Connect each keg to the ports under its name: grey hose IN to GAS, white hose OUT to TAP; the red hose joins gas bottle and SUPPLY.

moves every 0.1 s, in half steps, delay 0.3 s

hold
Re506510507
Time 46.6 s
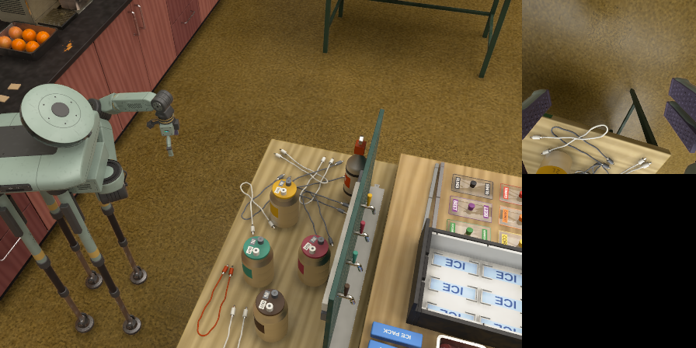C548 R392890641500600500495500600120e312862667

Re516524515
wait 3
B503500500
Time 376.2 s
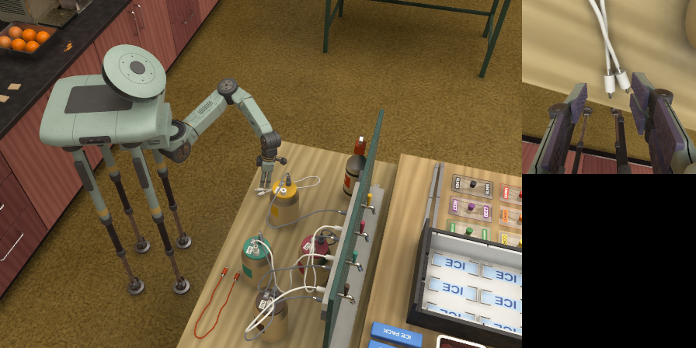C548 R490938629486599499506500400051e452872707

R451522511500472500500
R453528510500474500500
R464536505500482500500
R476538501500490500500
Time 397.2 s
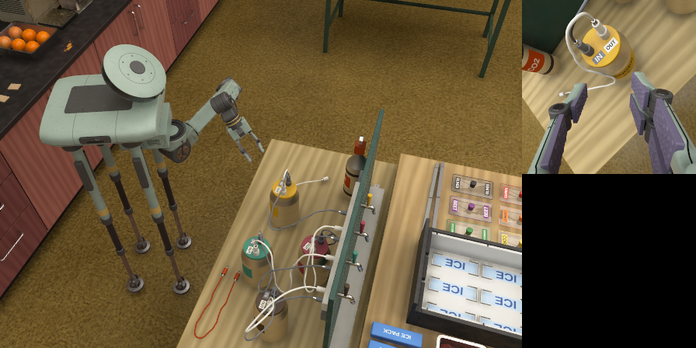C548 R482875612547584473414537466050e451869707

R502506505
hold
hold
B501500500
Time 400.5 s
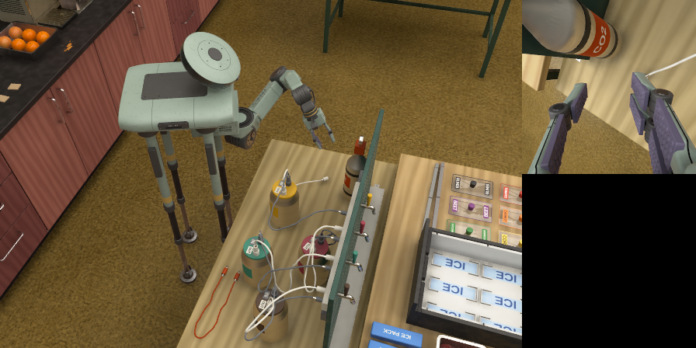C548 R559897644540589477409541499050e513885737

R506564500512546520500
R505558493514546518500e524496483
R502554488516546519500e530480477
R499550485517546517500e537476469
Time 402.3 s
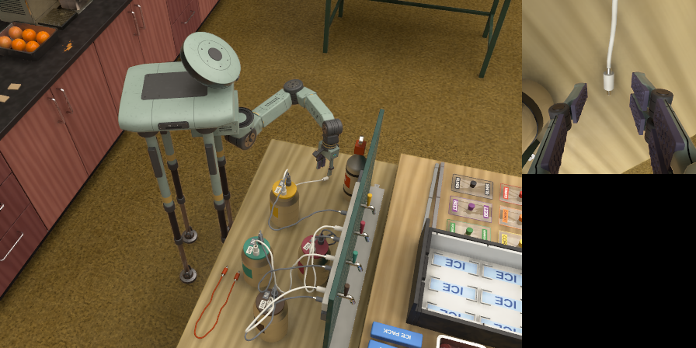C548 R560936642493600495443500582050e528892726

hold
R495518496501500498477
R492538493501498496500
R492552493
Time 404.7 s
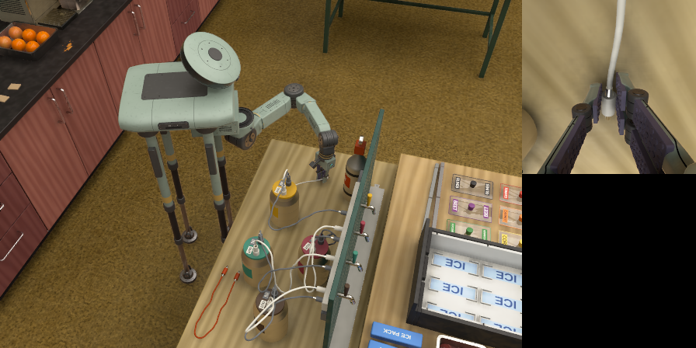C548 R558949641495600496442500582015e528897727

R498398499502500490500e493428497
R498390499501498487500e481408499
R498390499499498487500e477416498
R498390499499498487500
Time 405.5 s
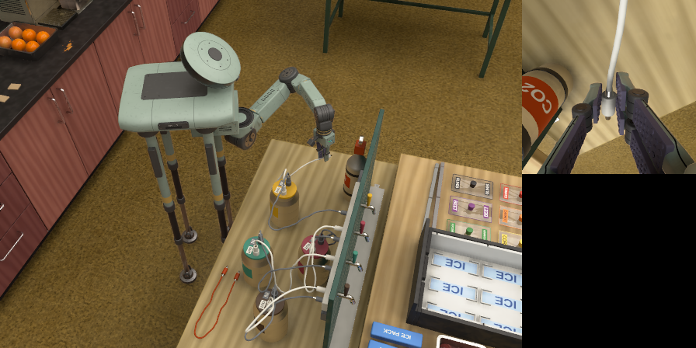C548 R557908641508600496442508581015e523869725

R502392484492512488500
R501400470488520491500
R503410454488528493500
R504432433491534496500
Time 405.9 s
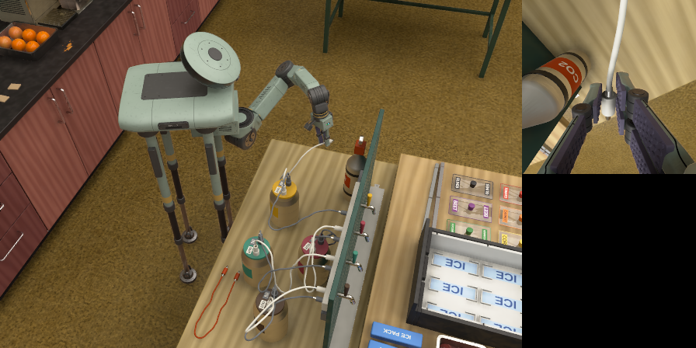C548 R557884639518598492446517583015e520860722

R502450415492538499500
R500468404493538502500
R498478399496536500500
R499488397496532499500e547498415
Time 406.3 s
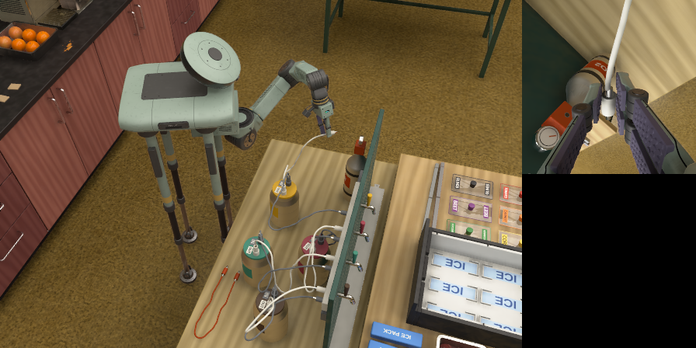C548 R557866628519596480466525591015e527856711

R497492396498528499500e544500412
R496496392499528497500e533490408
R496496393500524496500
R494496393500522496500
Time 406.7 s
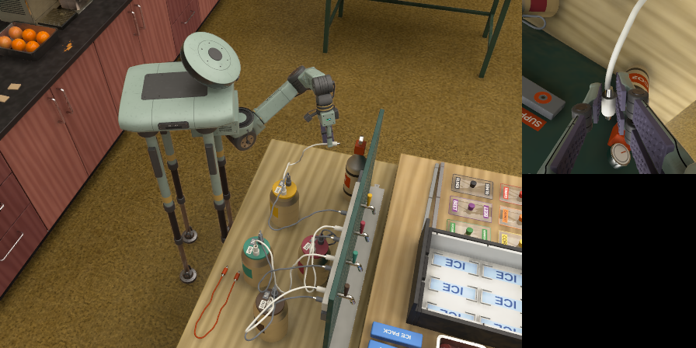C548 R557862605512596473491528596015e538854692

R494498393500520494500
R494500393501518492500
R494498393501516492500
R495498391499516491500e498500394
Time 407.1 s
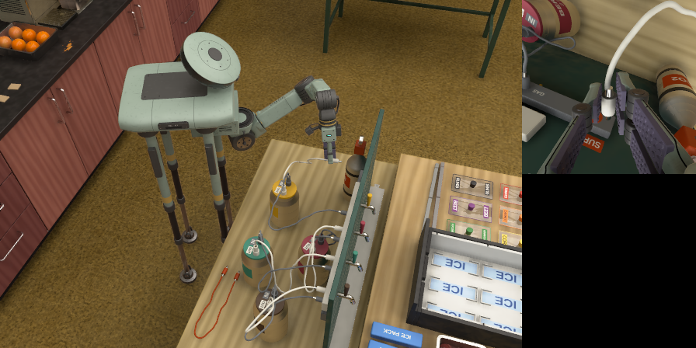C548 R556861579509596472511527596015e541850671

R494498393499514491500
R495500402499512491500
R496500415499508491500
R500502438499504491500
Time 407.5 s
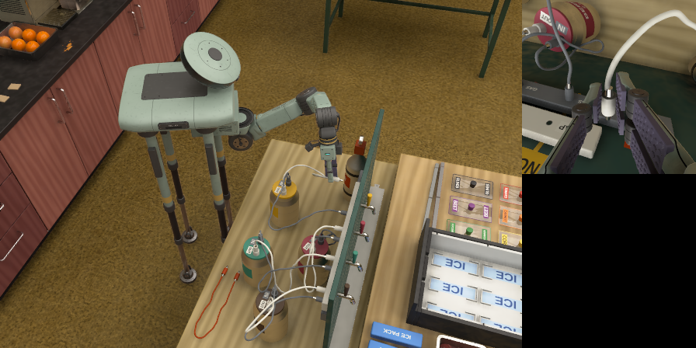C548 R554860558511595472523525594015e540849649

R503504458498502493500
R503502482
hold
R502500501
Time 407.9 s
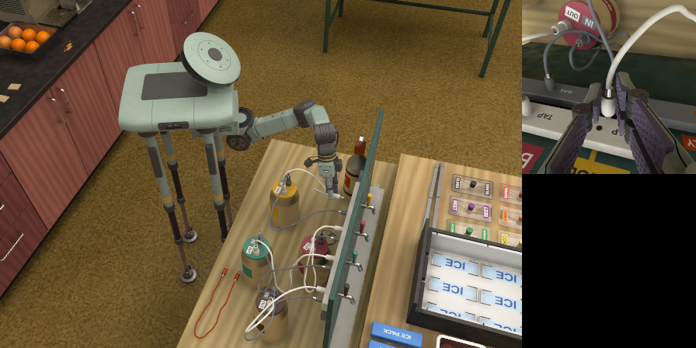C548 R554860541515595472530523593015e536848635

hold
hold
hold
R506500500
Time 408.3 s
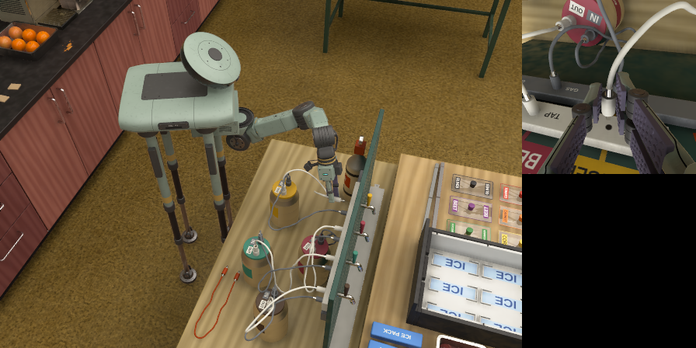C548 R554861540515594471530523592015e536848635

R511500498
R517502496
R519502494
R519500494
R517500494
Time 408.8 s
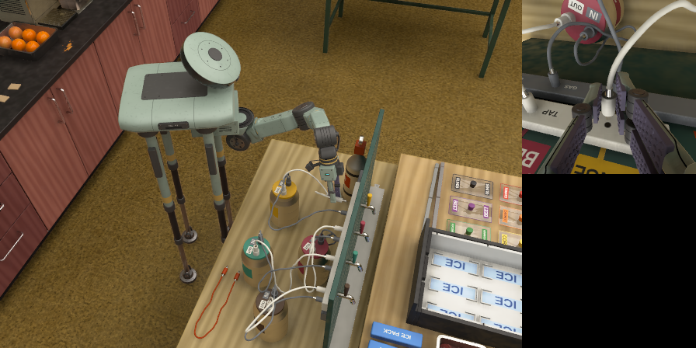C548 R556861540515595471530523592015e536849634

R512500496
R508500497
hold
hold
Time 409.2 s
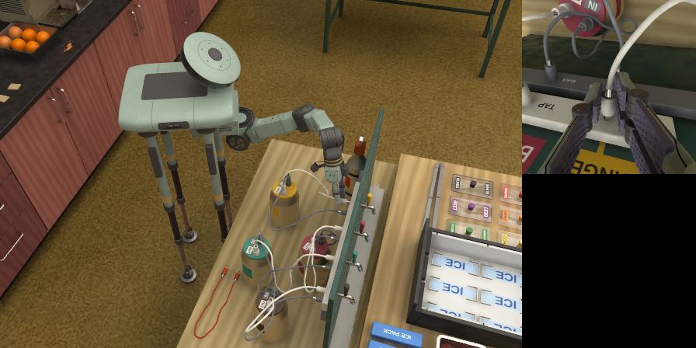C548 R559861538515595471530523592015e535849632

R507502498
R512502496499500497500
R517502496
R519500494497498497500
R522500493498498495500
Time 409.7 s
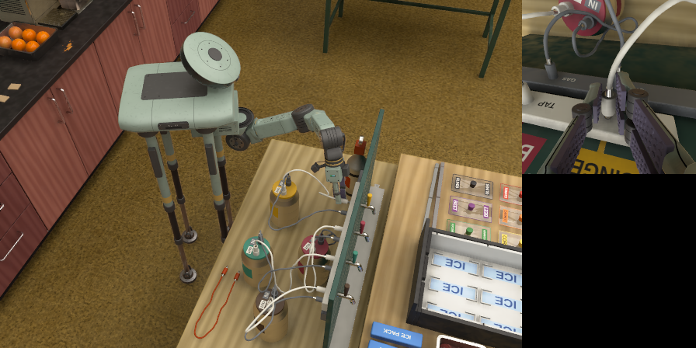C548 R560861538515595471531523592015e535849631

R524500494
R524500492
R526502493
hold
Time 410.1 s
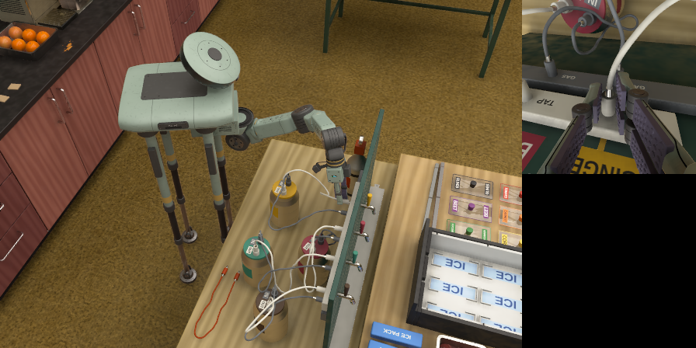C548 R561861538515595472531523592015e534850630

R522502493497498492500
hold
R519500494
hold
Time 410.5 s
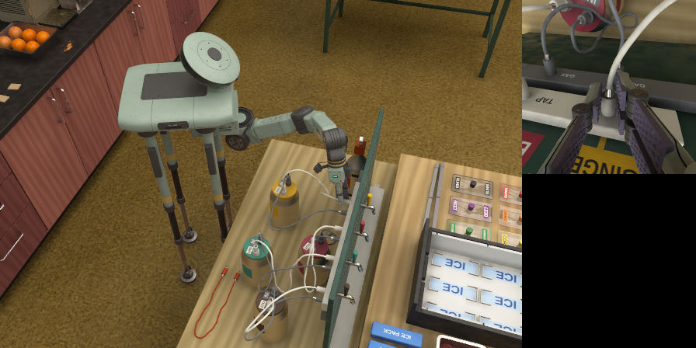C548 R562861537515595472531523592015e534850630

hold
R507500498496498499500
R497500503497500501500
hold
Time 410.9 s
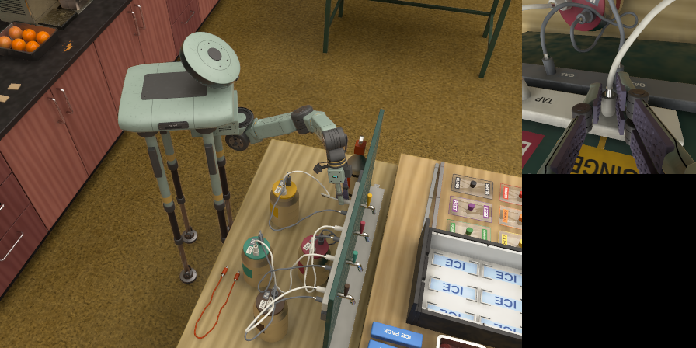C548 R562861537516595472531522593015e534849630

R497500503
hold
hold
R497500501500500500518
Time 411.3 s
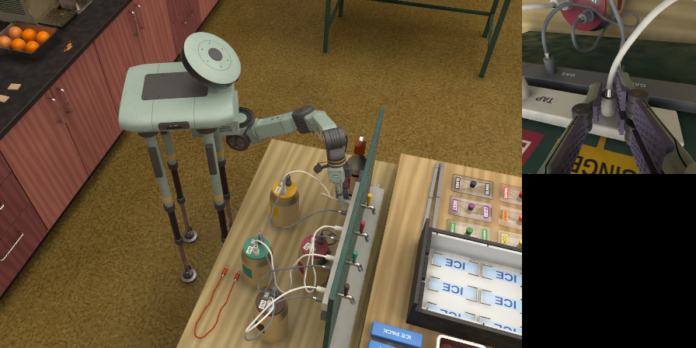C548 R562861537515594470530524592015e535850631

R499498502
hold
hold
R497492501
R496484505
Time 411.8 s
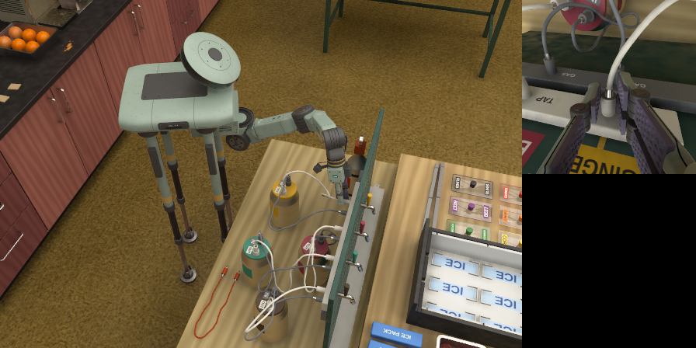C548 R562861538516594470530524592025e535849631

R493476508
R492474510
R493476508
R495482507
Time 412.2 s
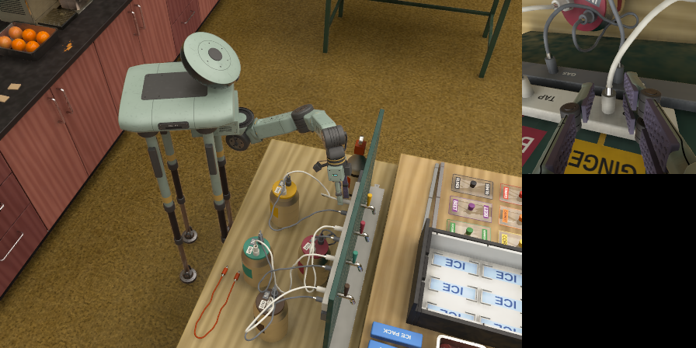C548 R561858538516594470530524592034e534848631

hold
hold
R500500500
hold
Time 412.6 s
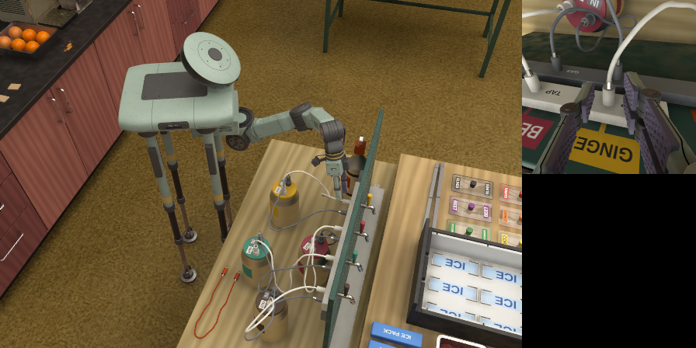C548 R560854540516594470531524592034e532846631

R497496501
R490484505499494502500e498498493
R477470509498488506500e495496492
R453466512495486513500e499494504
R431472512490484520500e507496522
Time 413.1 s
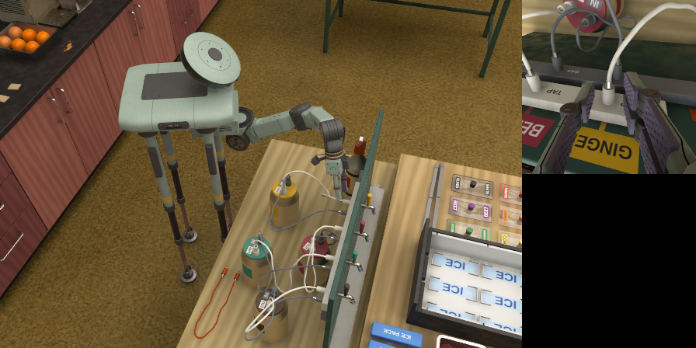C548 R560853540516594470530524592034e532846631

R422484507484484524500e516504532
R423496499484486524517e521514529
R430502493485486522500
R440502490487488518500
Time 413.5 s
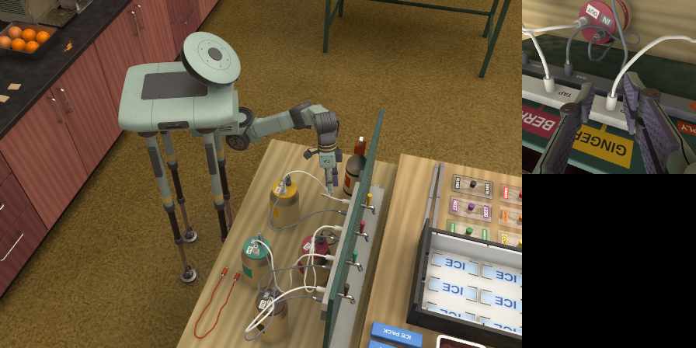C548 R548846543509594466516532593034e533845634

R454504491491490514500
R471504493494492510500
R484502496
hold
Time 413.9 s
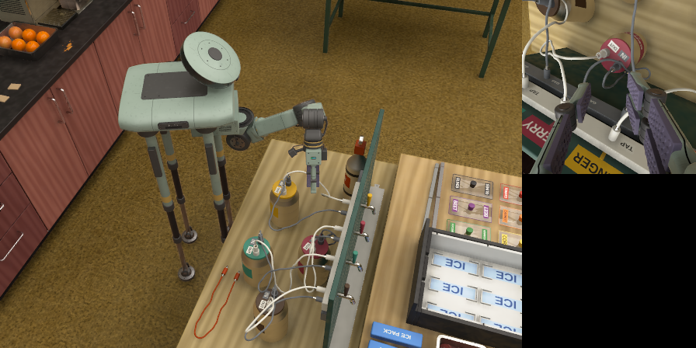C548 R533847541499590457501543590049e537848638

hold
hold
B496502500
B486507500
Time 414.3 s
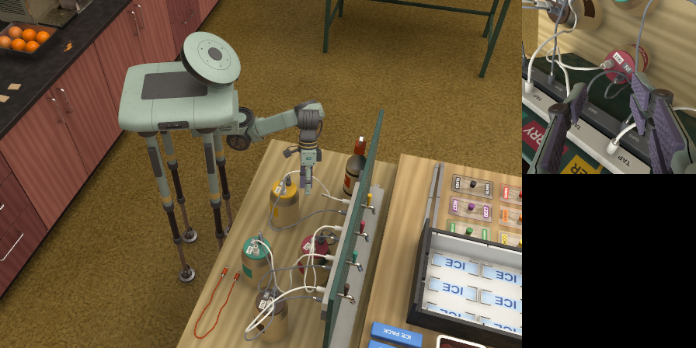C548 R530847540498589455498545589051e537848639

B473515500
B461522500
B455526500
B452527500
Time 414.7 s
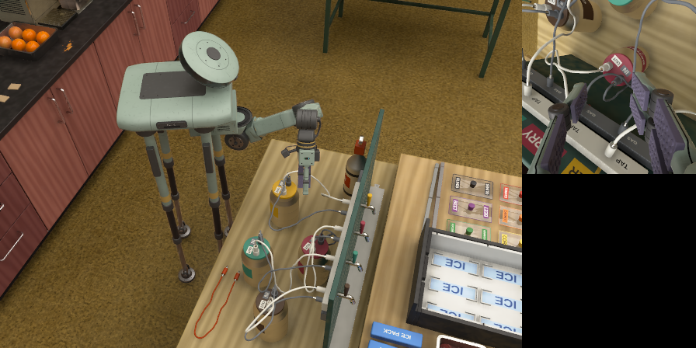C548 R525847543497589455498545589051e531848641

B455525500
B463521500
B474514500
B488507500
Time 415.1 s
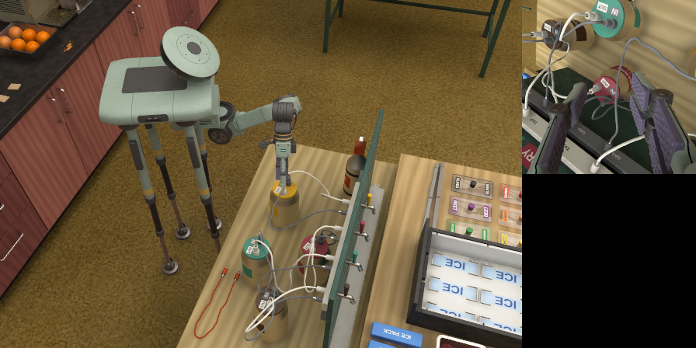C548 R504847554498589455498545589051e511848652

hold
hold
hold
hold
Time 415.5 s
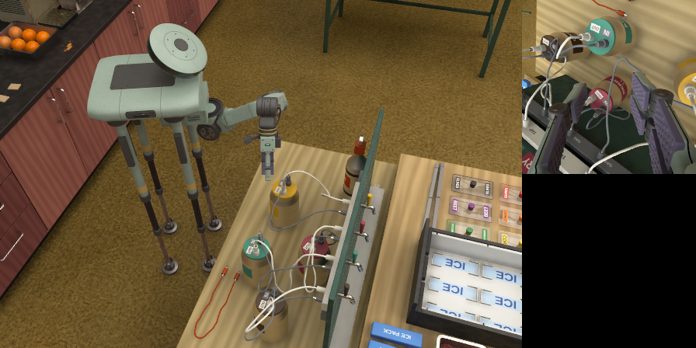C548 R497847557498589455498545589051e503848656

hold
hold
R479502494496494505500e508514495
R454506485492486510500e512526490
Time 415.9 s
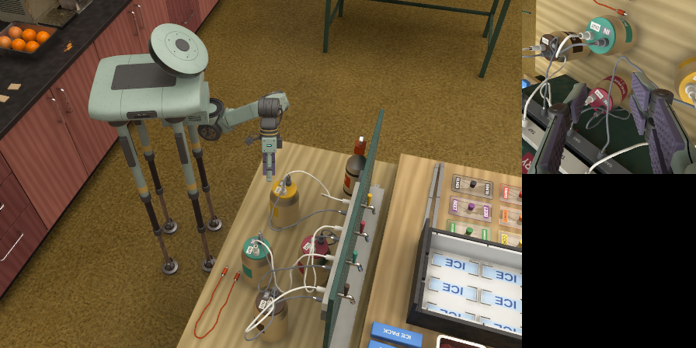C548 R497847557497589455498545589051e504848655

R433512474486478514500e511524489
R420514467485472516500e509528478
R414516461485466516500e502522467
R419520454489464513500e494518455
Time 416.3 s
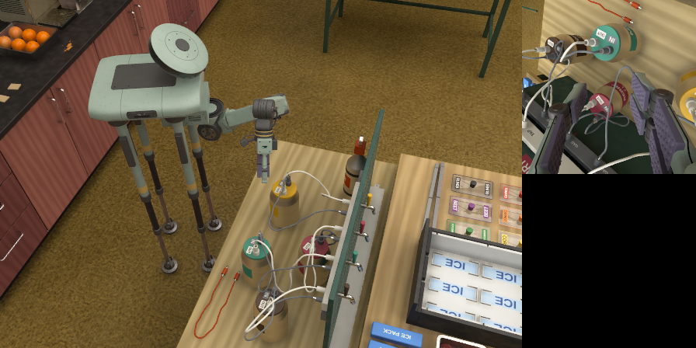C548 R489848554497586450486550586051e506852654

R420526450491462512500e480508445
R426530448496458509500e468506432
R429536445501456509500e456496425
R430542441505454508500e442484427
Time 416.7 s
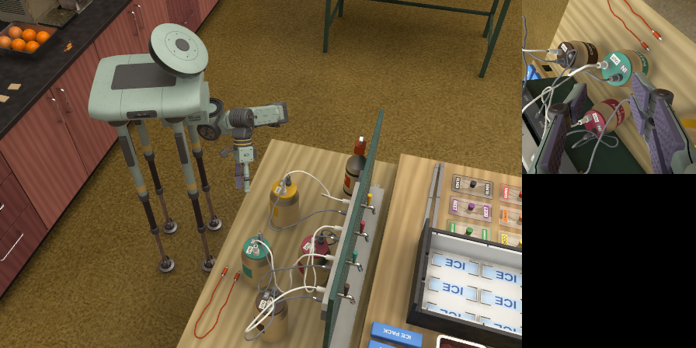C548 R471853544503581442459554574051e504856644

R437552442512452509500
R446560441517454511500
R455570444523458513500
R462580447527460514500
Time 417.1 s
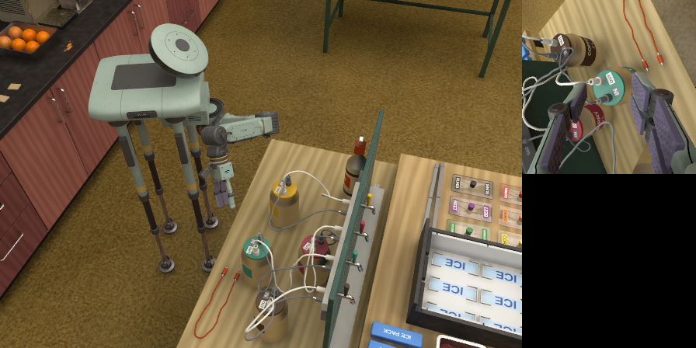C548 R456862532517584449433548557051e492853627

R472588455529468513500
R477600459531474514500
R486604469531480514500
R491606477531486514500
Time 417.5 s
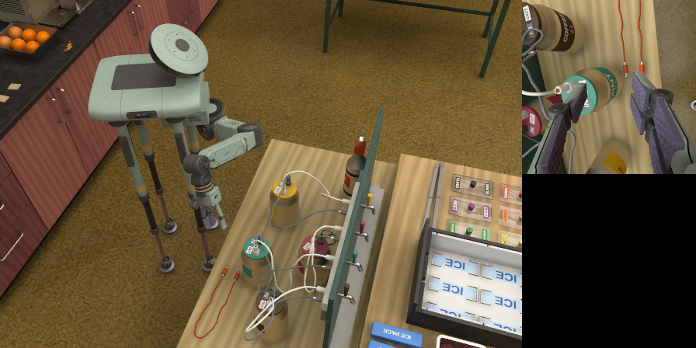C548 R447879520520594473414530542051e474857610

R496610483527492513500
R498614489525496512500
R501612496520498510500
R502612501517500506500
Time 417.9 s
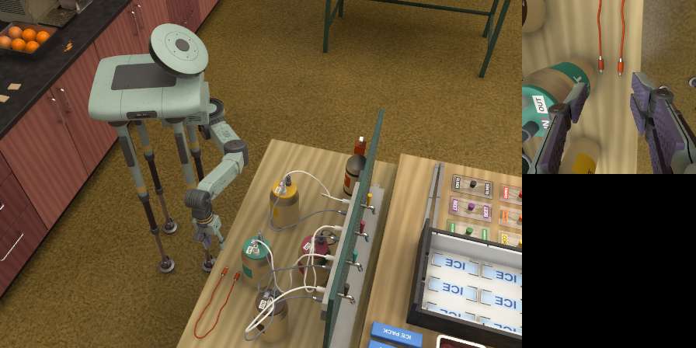C548 R445903514511599498408511536051e462869598

R505598504511502504500
R504588506507502503500
R504566506
R502544505
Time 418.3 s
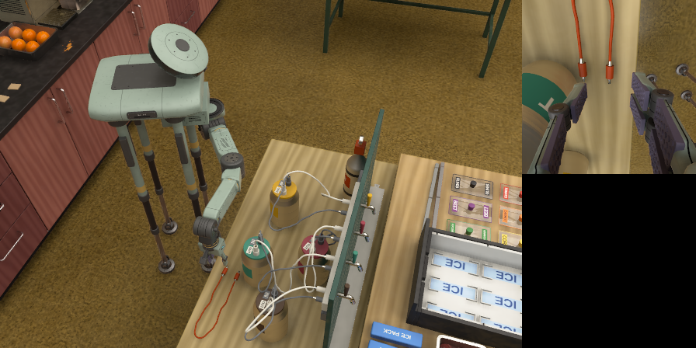C548 R446929514506599512407501537051e461881594

R501520503
hold
hold
hold
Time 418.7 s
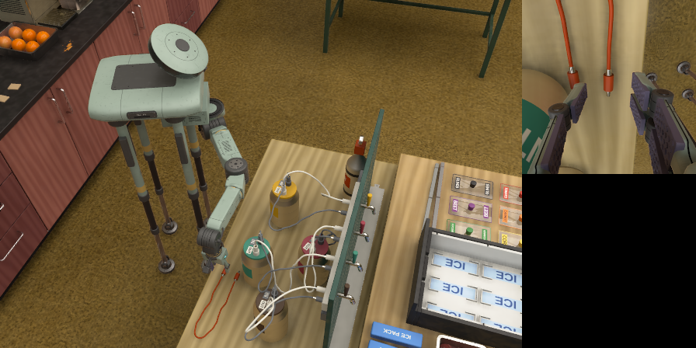C548 R446937515505599513407500537051e464887595

hold
hold
R503500499
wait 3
R501518503500500500477
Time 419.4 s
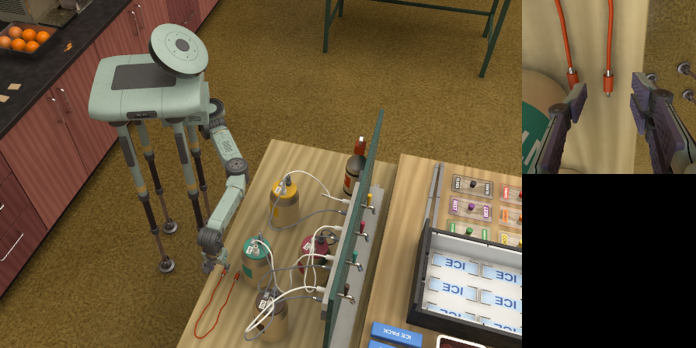C548 R447937515505599513407500537051e464887595

R502538505500502500500
R504552506
R504556506
R502544505
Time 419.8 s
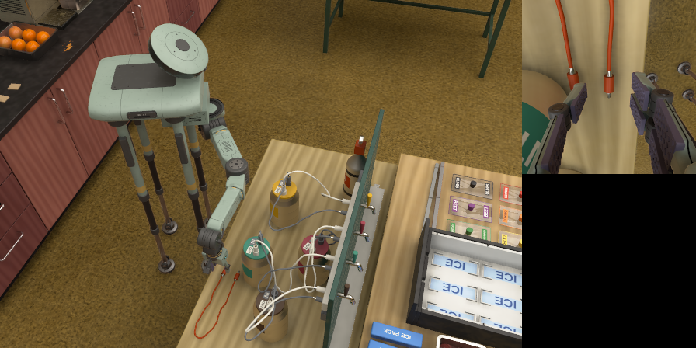C548 R447940516505599513407500537047e466889595

R500530504
R501516503
R502510501
hold
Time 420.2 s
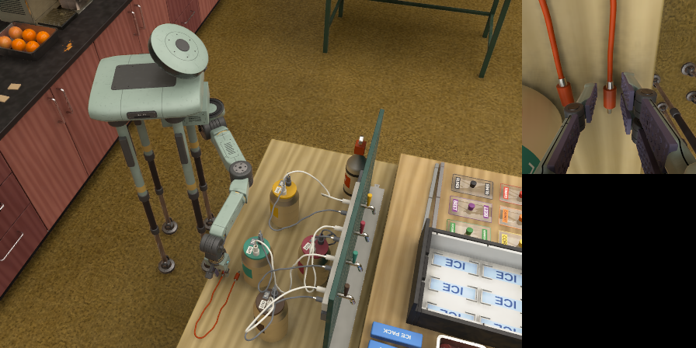C548 R447950517506599513408500538028e468893596

hold
R500500500500500500472
hold
hold
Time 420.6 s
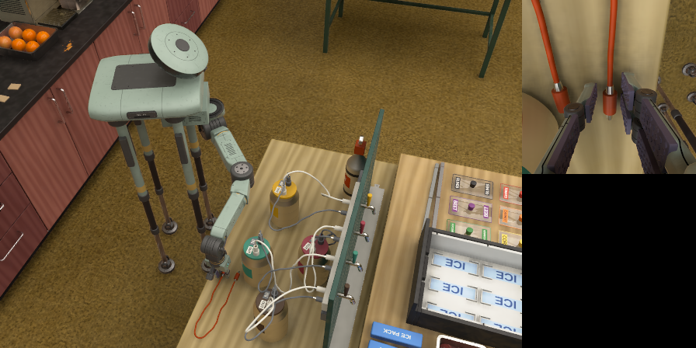C548 R447952517506599513408500538028e469894596

hold
hold
hold
hold
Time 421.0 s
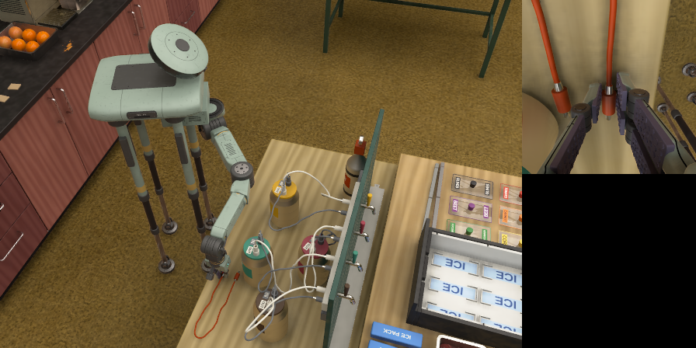C548 R448952517505599513408500538016e469894596

hold
R500486500
R500468500499500502500
R499442504494498504500
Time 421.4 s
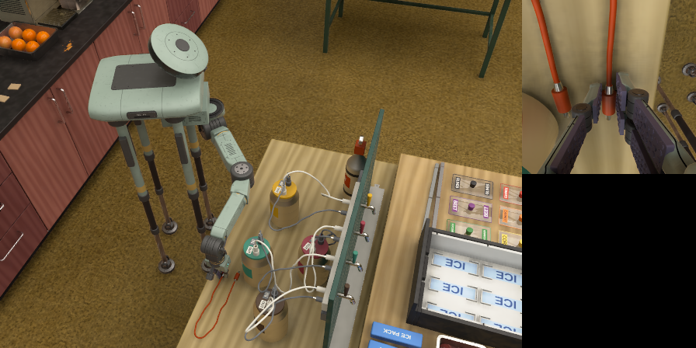C548 R447952517506599513408500538016e469894596

R501418509487496506500
R501398513479494509500
R502384518474494512500
R501382520472494513500
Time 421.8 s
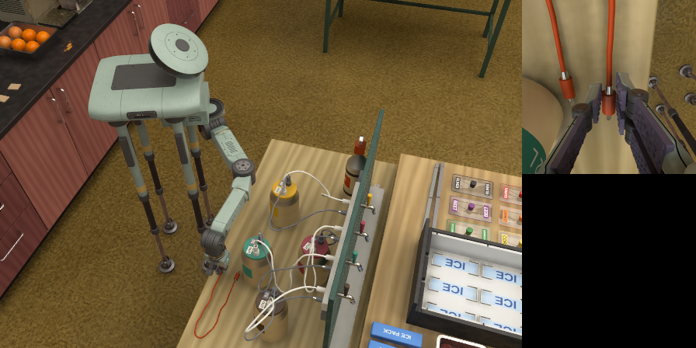C548 R447941518503600508407500537016e473888599

R501380520470492512500
R501382520470492510500
R500386522472492511500
R501384524470492510500e539468549
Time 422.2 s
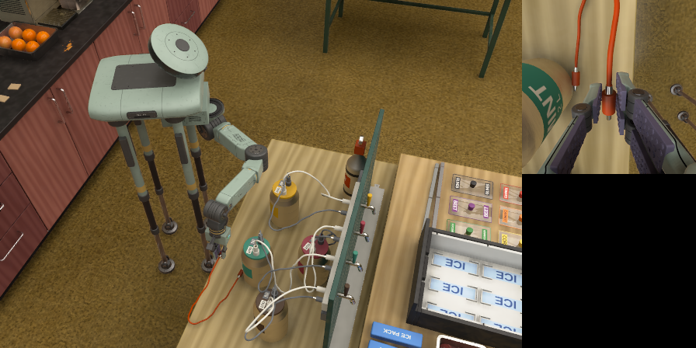C548 R448912522495598483405500531016e487877610

R504386529470494510500e536472550
R509390538471494508500e535468554
R514392548473496505500e535472559
R516400560478498502500
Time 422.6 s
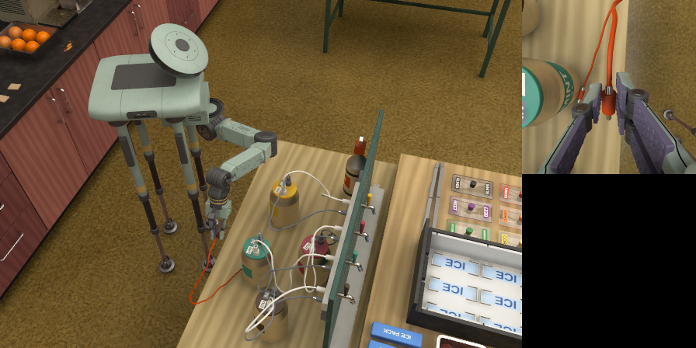C548 R448890527490593464404500527016e495870621

R520408570480500501500
R527422581484504498500
R532434591489506496500
R535446599493508495500e531498570
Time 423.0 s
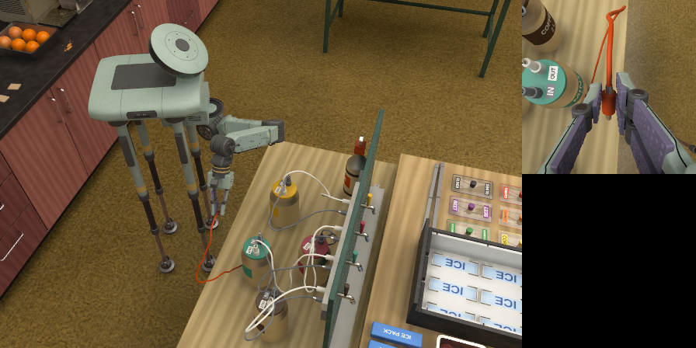C548 R451867540489584447403502524016e503864635

R538456602497508492500e529504569
R540468603499508491500e526506568
R540472607502510490500e523508569
R539478605504510491500
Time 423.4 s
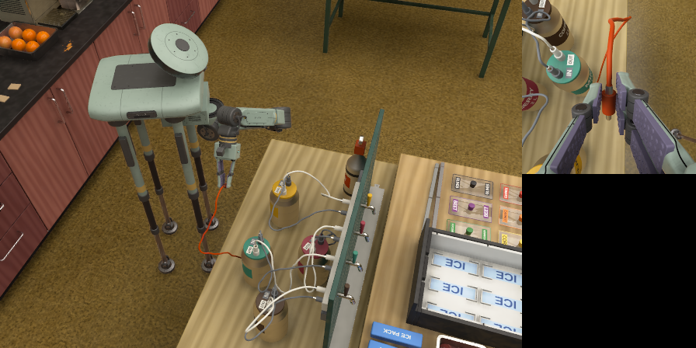C548 R458855561489580441405508529016e510863651

R542480608504510489500e514496591
R541480610502510488500e508490608
R541482610502510488500e500492611
R542486608504512489500e493492615
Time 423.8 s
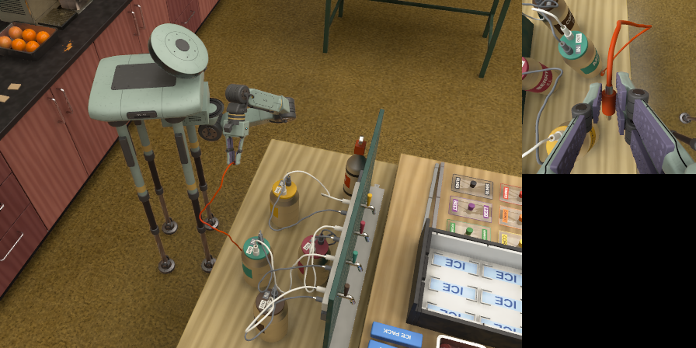C548 R467849585492581442408516535016e515863668

R543486606504512489500e481490621
R541484610504510489500e473494622
R541486610504510489500e465500619
R542486608502510490500e452498621
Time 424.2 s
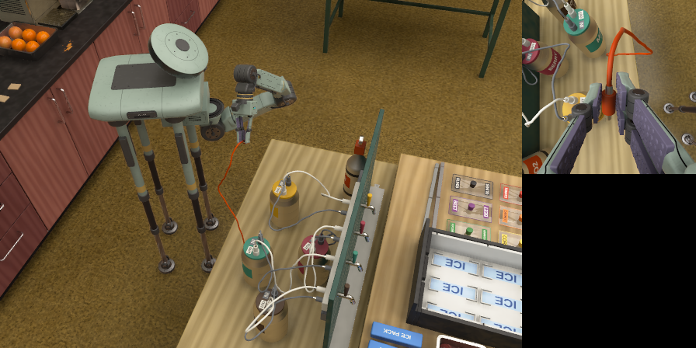C548 R476845608495582443413524542016e513862694

R544486609502510490500e444502618
R544486609502510488500e434500612
R545488607502510488500e421496607
R545488607502510488500e422502592
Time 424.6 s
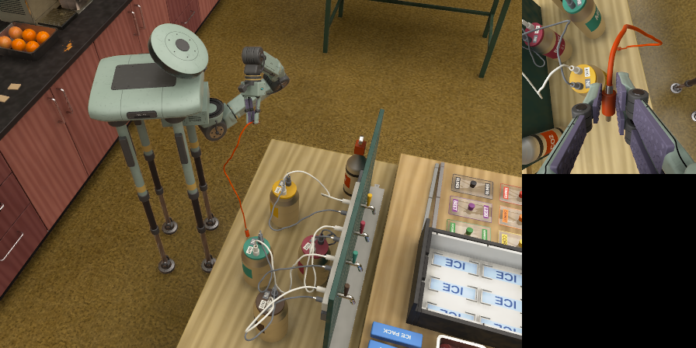C548 R485842633498583444418531549016e503862720

R547490608502512488500e419500578
R552492605504514489500e414492568
R553494602504514489500e428490549
R562498596506518490500e442488534
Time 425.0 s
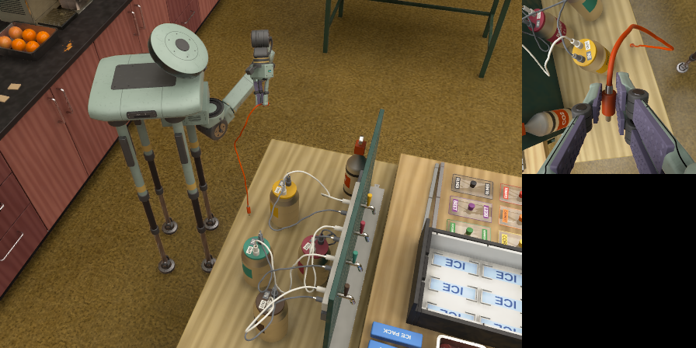C548 R494840656501584445426537556016e486863741

R570506585511522489500e462482515
R578520553517528489500e488472491
R583532519523534491500e502456473
R580540481527536491500e519448456
